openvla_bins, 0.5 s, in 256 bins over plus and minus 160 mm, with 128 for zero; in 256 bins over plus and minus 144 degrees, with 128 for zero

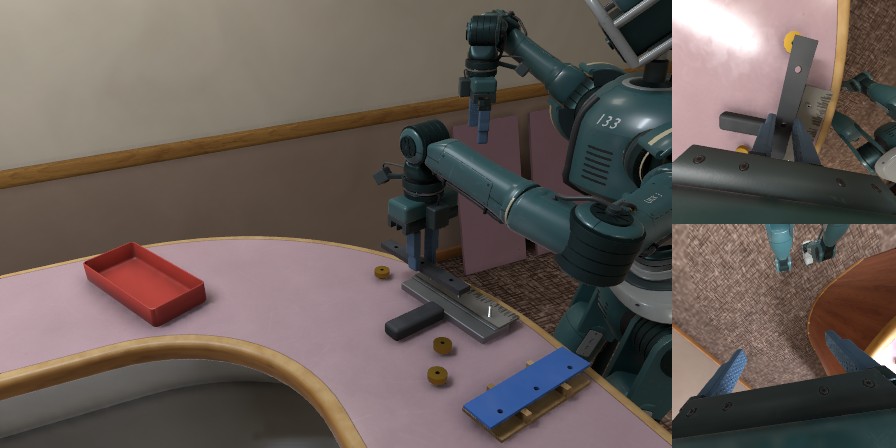R 313 -210 1295, 5 89 45, -5 45 -89, 110. L 146 60 991, 5 89 45, 83 -29 47, 24. Base. Camera 590, -5 -89 -45

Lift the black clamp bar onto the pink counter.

128 128 128 128 128 128 255 46 121 157 128 128 128 41 128 128 128
